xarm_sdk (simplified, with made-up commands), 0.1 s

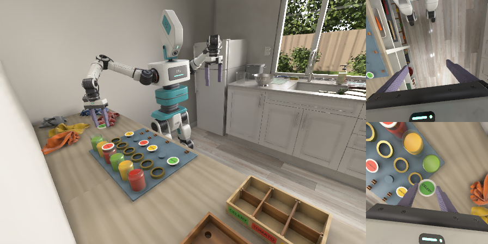R 93 -641 1001, 1 1 -100, -79 -62 -1, 61. L 471 22 1181, 0 0 -100, 0 100 0, 128. Base. Camera 1150 -921 1419, -67 62 -42, 70 71 -7
right.set_servo_cartesian([93.3, -640.6, 1001.3, -179.4, -0.1, -51.9])
right.set_gripper_position(402)
left.set_servo_cartesian([471.3, 22.1, 1180.9, -179.9, 0.0, -179.9])
left.set_gripper_position(850)
base.move(0.0, 0.0, 0.0)

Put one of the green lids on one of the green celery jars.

right.set_servo_cartesian([81.5, -653.2, 1001.8, -179.8, -0.2, -51.8])
right.set_gripper_position(369)
left.set_servo_cartesian([471.4, 22.1, 1181.0, -180.0, 0.0, -179.9])
